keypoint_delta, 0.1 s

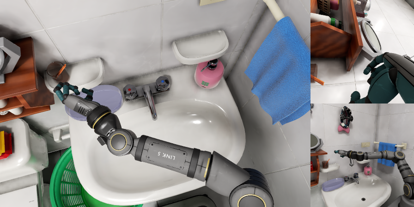R -228 599 291, -27 38 89, -80 -60 1, 25, tips 13 13 90, 13 66 92, 5 36 62. Camera 966, -1 93 37, 100 1 0

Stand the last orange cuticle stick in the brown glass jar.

R502499497504502500496497500t500500500i500500500m500500500
